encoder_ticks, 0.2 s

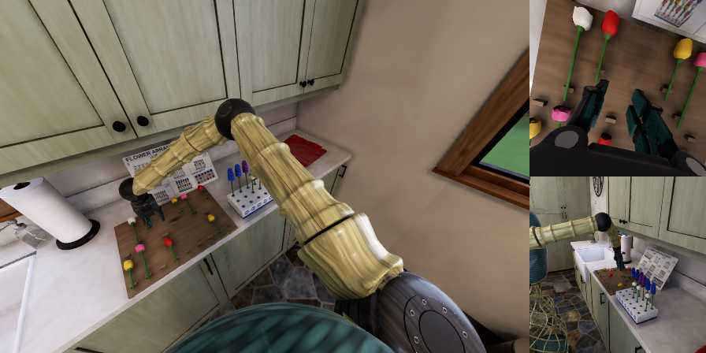R joints 105 5 50 82 101 50 66, 831 120 89, 21 2 -98, 13 -99 1, 42. Torso joints 832. Base. Camera 123 -46 770, 65 -41 -64, -53 -85 0
3245,2101,2619,2985,3193,2621,2794,42,832,0,0,2048

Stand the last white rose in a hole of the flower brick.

3187,2048,2671,2839,3301,2728,2673,41,832,0,0,2048
